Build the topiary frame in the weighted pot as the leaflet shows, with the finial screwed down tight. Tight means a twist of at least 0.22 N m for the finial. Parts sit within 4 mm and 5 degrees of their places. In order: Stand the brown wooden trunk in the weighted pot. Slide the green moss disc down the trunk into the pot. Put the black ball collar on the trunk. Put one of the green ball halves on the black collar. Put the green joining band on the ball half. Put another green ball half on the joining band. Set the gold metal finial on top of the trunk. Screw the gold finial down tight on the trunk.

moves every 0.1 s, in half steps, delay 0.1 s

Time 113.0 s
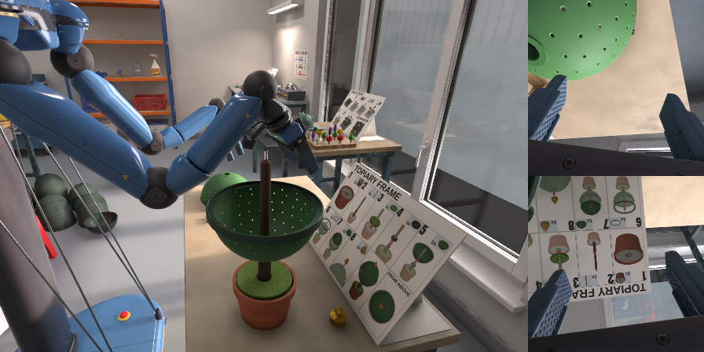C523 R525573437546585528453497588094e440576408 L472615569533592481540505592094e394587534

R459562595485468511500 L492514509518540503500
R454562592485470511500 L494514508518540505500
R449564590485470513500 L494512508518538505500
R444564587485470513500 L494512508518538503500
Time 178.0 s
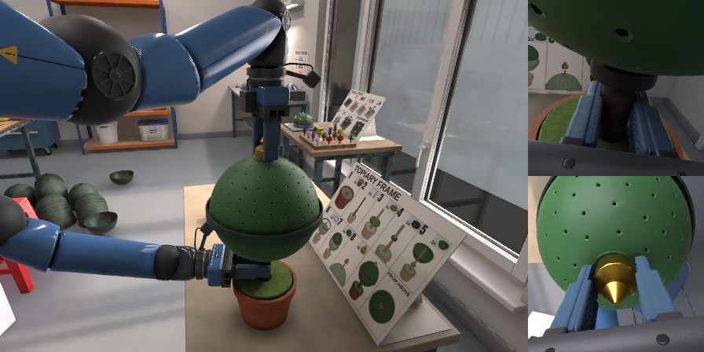C523 R501550390500600500539500408039e457507325 L504617389600504500500500400029e385570360

R500500500500500500490
R500500500500500500490
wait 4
R499500498500550500500
R499500498500598500500
R500500500500612500500
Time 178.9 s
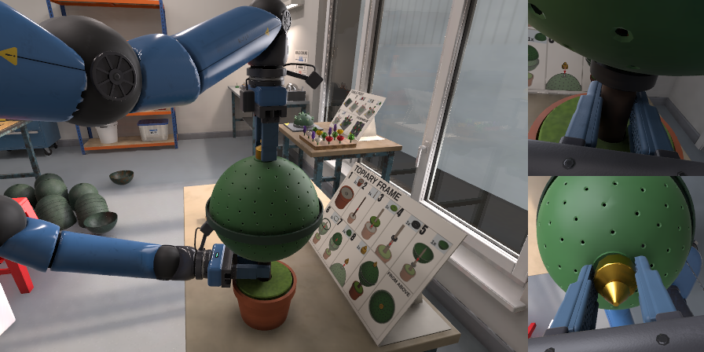C523 R501550389500600500514500401039e457508325 L504617389600504500500500400029e385570360

R500500500500614500500
R500500500500614500500
R500500500500614500500
R500500500500614500500
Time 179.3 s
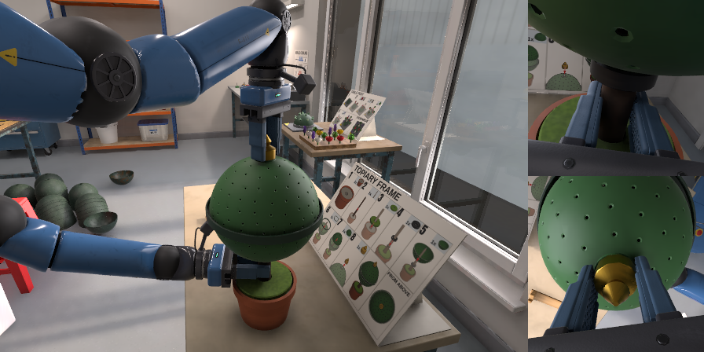C523 R501551389500600500433500426039e457508324 L504617389600505500500500400029e385570360

R500500500500614500500
R500500500500614500500
R500500500500614500500
R500500500500614500500
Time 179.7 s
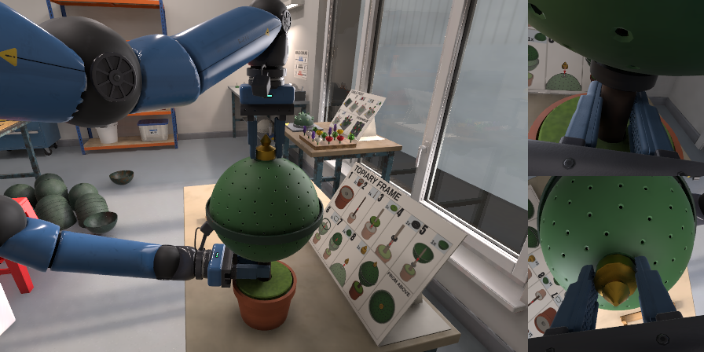C523 R501551389500600500400500504039e457508324 L504617389600505500500500400029e385570360

R498500501500614500500
R498500501500614500500
R500500500500614500500
R500500500500614500500
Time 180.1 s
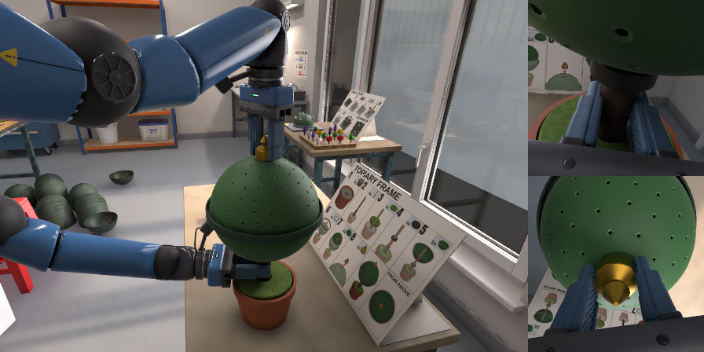C523 R501551390500600500439500579039e457508325 L504617389600504500500500400029e385570361

R500500500500614500500
R500500500500616500500
R500500500500616500500
R500500500500614500500
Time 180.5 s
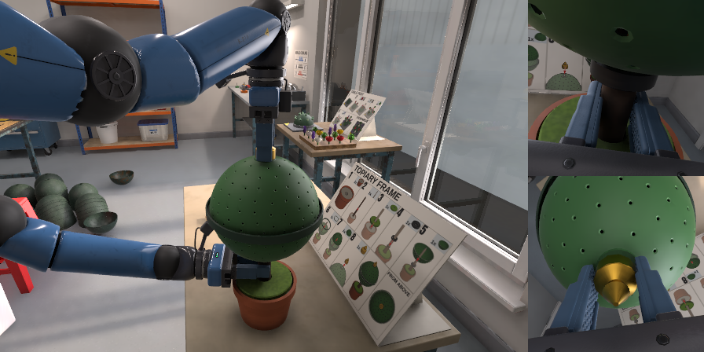C523 R501551390500600500523500597039e457508325 L504617389600505500500500400029e385570361

R500500500500614500500
R500500500500614500500
R500500500500614500500
R500500500500614500500
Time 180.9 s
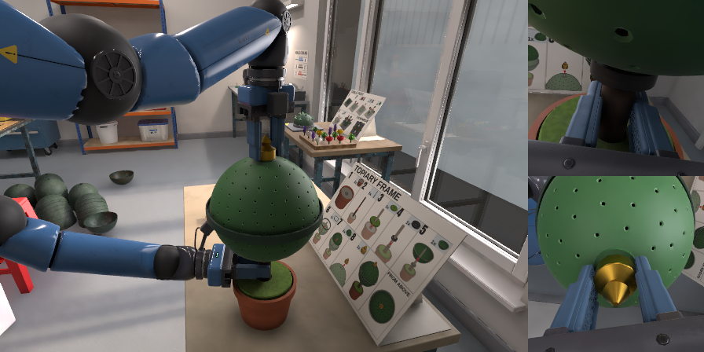C523 R501551390500600500590500545039e457507325 L504617389600505500500500400029e385570360

R499500498500606500514
R497500499500564500509
R498500501500522500500
hold
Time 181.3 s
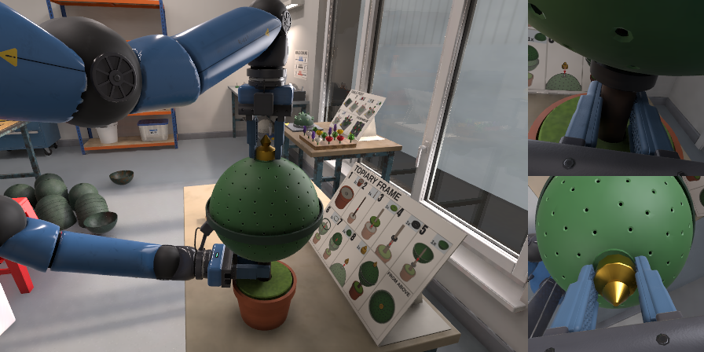C523 R501551389500600500599500485039e457508325 L504617389600504500500500400029e384570360

R500500500
hold
hold
hold
R500500500500450500500
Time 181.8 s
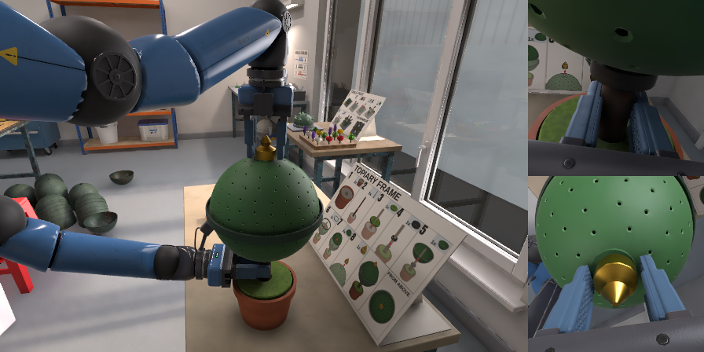C523 R501551389500600500599500484048e457508325 L504617389600505500500500400029e384570360

R500500500500402500500
R498498501500388500500
R498498501500386500500
R500500500500386500500
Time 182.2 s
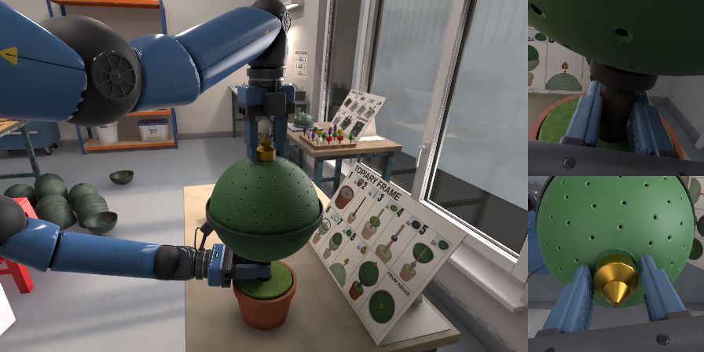C523 R501551390500600500586500551048e457508325 L504617389600504500500500400029e385570360

R500500500500386500500
R500500500500386500500
R500500500500386500500
R500500500500386500500
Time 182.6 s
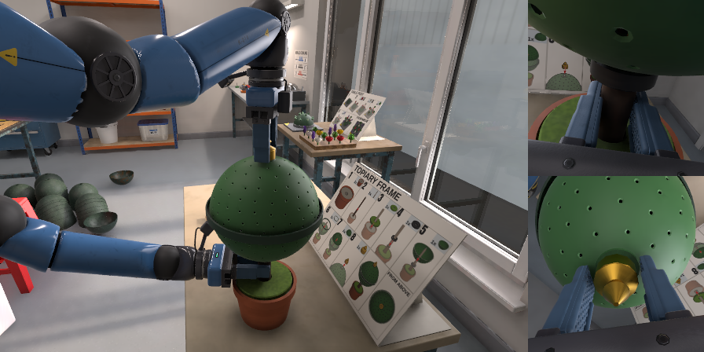C523 R501551390500600500515500599048e457508325 L504617389600504500500500400029e385570360

R498498501500386500500
R497498499500386500500
R499500498500386500500
R500500500500386500500
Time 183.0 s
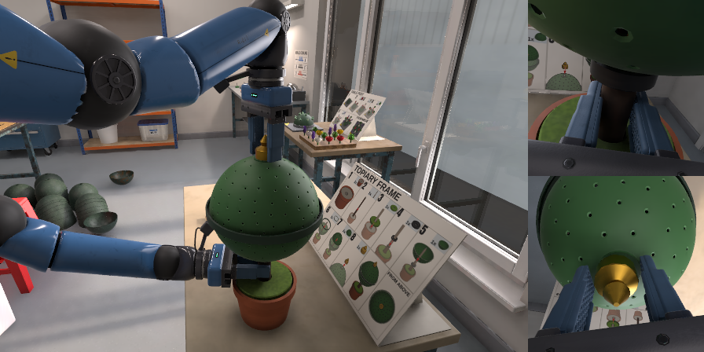C523 R501551389500600500434500575048e457508324 L504617389600504500500500400029e385570360

R500500500498386501500
R500500500500386500500
R498498501500386500500
R500498500500386500500
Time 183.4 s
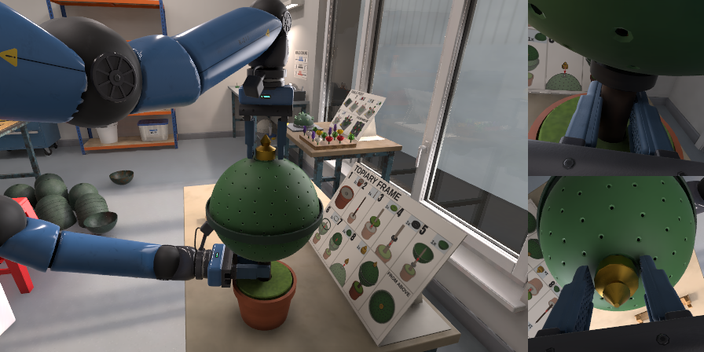C523 R501551389500600500400500497048e457508324 L504617389600504500500500400029e385570360

R500500500500386500500
R500500500500386500500
R498500501500386500500
R498498501500386500500
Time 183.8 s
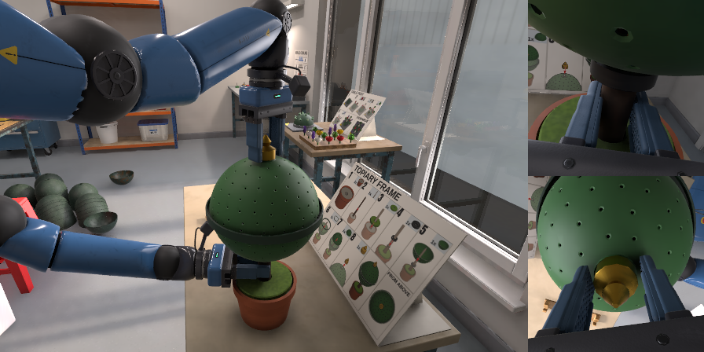C523 R501551389500600500439499421048e457507325 L504617389600504500500500400029e385570360

R500498500500386500500
R500498500502386499500
R500500500502394499460
R500500500500434500460
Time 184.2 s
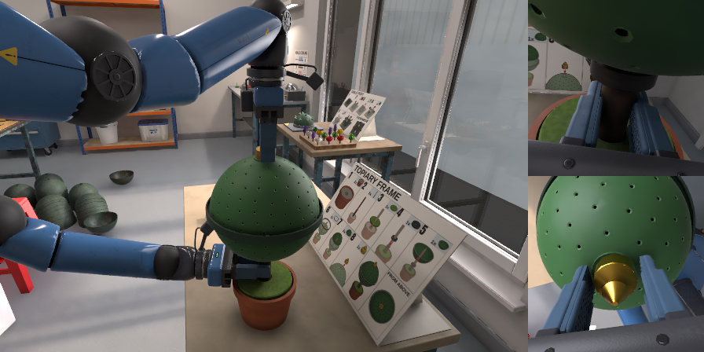C523 R501551389500600500521500402048e457508325 L504617389600505500500500400029e385570360

R500500500500478500460
hold
hold
R500500500500500500461
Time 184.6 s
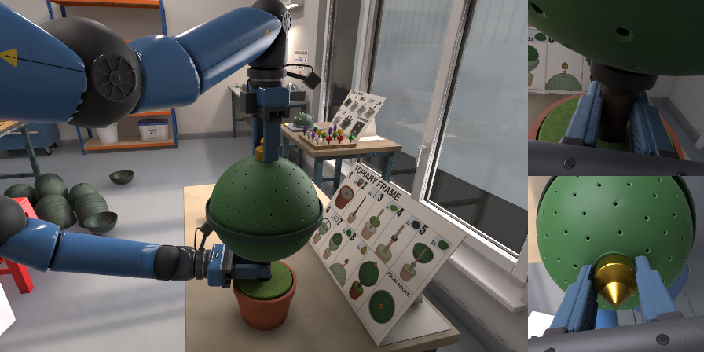C523 R501551389500600500539500408039e457508324 L504617389600504500500500400029e385570360

hold
hold
R500500500500550500500
R500500500500598500500
R500500500500612500500
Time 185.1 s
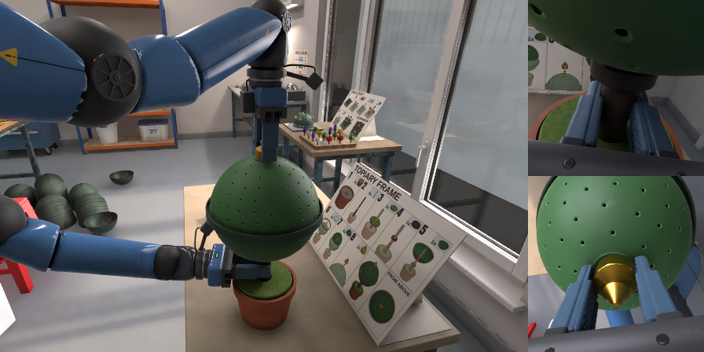C523 R501551390500600500514500401039e457508324 L504617389600505500500500400029e385570360

R500500500500614500500
R498500501500614500500
R498500501500614500500
R500500500500614500500
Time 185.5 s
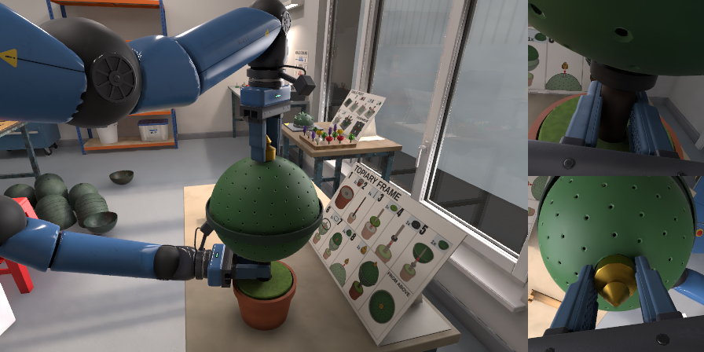C523 R501551390500600500433500426039e457508324 L504617389600504500500500400029e385570361

R500500500500614500500
R500500500500614500500
R500500500500614500500
R500500500500614500500
